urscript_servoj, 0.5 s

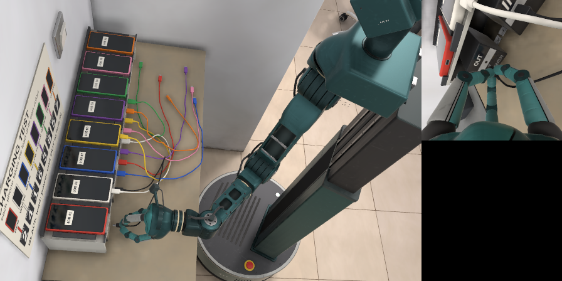R joints -74 14 87 -89 -51 -99, 398 451 67, 77 31 -56, -52 -22 -83, 3, tips 0 -3 149, 11 6 153, -11 7 153. Torso joints 663. Base. Camera 205 733 1228, 7 -49 -87, -89 -41 17
servoj([-1.2889, 0.2371, 1.5203, -1.5497, -0.8923, -1.7328])
rq_move(251)
set_thumb([0.000, -0.003, 0.149])
set_index([0.011, 0.006, 0.153])
set_middle([-0.011, 0.007, 0.153])
set_torso([0.663])
set_base([0.000, 0.000, 0.0000])

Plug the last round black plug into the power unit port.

servoj([-1.2692, 0.2573, 1.4918, -1.5534, -0.8784, -1.7124])
rq_move(255)
set_thumb([0.000, -0.001, 0.148])
set_index([-0.001, 0.000, 0.147])
set_middle([0.000, 0.000, 0.146])
